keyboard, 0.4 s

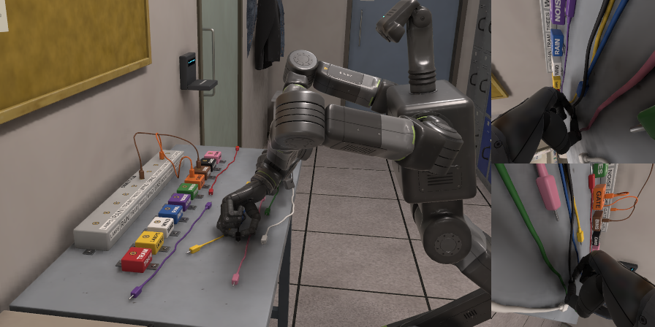R 93 551 1476, 28 66 69, -95 11 28, 2, tips 18 33 106, 18 56 108, 6 44 72, -10 40 64, -21 40 57. L -17 552 1079, -1 67 -74, 100 0 -1, 2, tips 18 -33 106, 18 -57 108, 6 -44 73, -10 -40 65, -21 -39 58. Base. Camera 1376, 0 32 95, 100 -1 0

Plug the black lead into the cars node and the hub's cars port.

R> r1 x2 thumb 1 5 -3 index 1 -5 -3 middle 0 0 -3 ring 0 0 -3 little 0 0 -2 L> x2 thumb 1 -8 -4 index 2 7 -5 middle 0 0 -3 ring 0 0 -2 little 1 0 -3
